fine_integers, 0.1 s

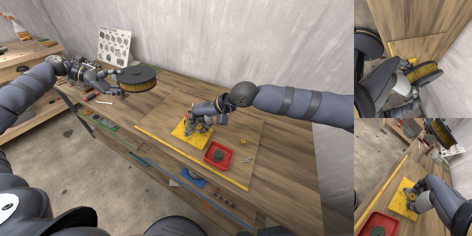R 487 13 128, 0 0 -100, 34 94 0, 20, tips 15 23 124, 15 71 126, 6 43 72, -10 40 63, -21 39 57. L 565 366 256, 33 -93 16, -6 15 99, 42, tips 15 -19 124, 21 -76 126, 4 -76 125, -13 -75 121, -28 -72 109. Base. Camera 129 20 540, 67 17 -72, 24 -97 0
48677,1311,12813,-5480,-30928,-13,1975,1502,2252,12440,1528,7104,12580,611,4349,7241,-984,3963,6320,-2099,3862,5723,56485,36588,25573,13957,2411,2869,4176,1505,-1912,12424,2099,-7596,12566,439,-7580,12509,-1274,-7482,12147,-2788,-7199,10885,0,0,0

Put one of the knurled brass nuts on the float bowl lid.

48719,1231,12898,-5481,-30933,-22,1976,1515,2228,12442,1522,7081,12575,611,4349,7441,-986,3974,6460,-2037,3870,5764,56445,36541,25712,13882,2390,2882,2712,1476,-4013,11922,2087,-6302,12364,432,-6690,12231,-1241,-7182,12147,-2781,-7076,10872,1,0,0
